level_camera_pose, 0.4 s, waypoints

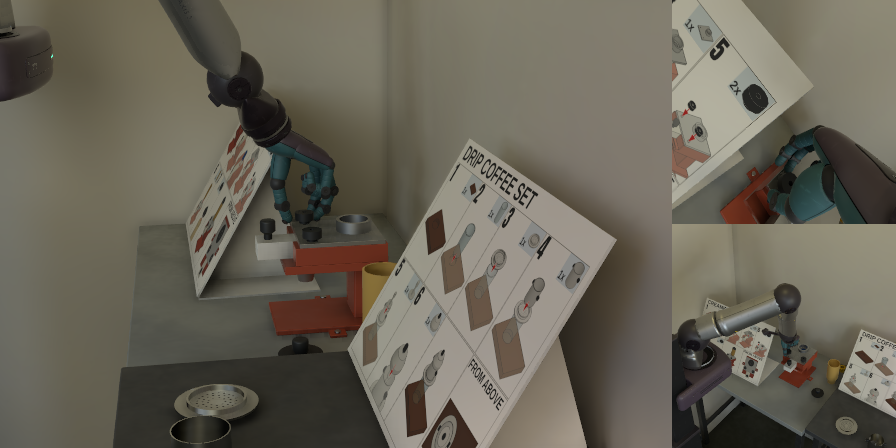R -57 403 1468, -3 100 1, 84 2 55, 29, tips 16 25 124, 24 69 125, 6 69 125, -10 41 61, -22 40 55. Base. Camera 509, 0 28 96, 100 1 0
R486601617497600501584502555029t500500500i500500500m500500500r500500500l500500500 B500500500

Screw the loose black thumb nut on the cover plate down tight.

R487599614500600500511500599030i500499500m501501500r500499504l501498503
